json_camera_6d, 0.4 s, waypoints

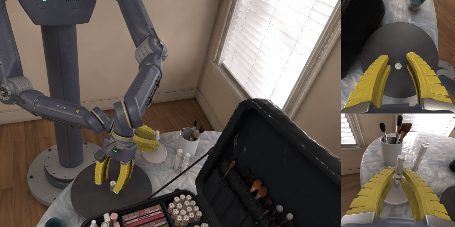R -52 114 1016, 91 37 21, -6 60 -80, 14. L -188 221 825, -29 92 28, -91 -35 22, 43. Camera 1505, 16 -79 -60
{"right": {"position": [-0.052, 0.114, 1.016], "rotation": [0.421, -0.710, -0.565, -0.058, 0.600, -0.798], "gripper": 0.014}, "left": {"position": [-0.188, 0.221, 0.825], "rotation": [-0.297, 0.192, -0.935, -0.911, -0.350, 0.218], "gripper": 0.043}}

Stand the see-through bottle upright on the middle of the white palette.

{"right": {"position": [-0.054, 0.120, 1.020], "rotation": [0.445, -0.702, -0.556, -0.058, 0.598, -0.800], "gripper": 0.000}, "left": {"position": [-0.175, 0.141, 0.805], "rotation": [-0.297, 0.194, -0.935, -0.911, -0.351, 0.217], "gripper": 0.070}}
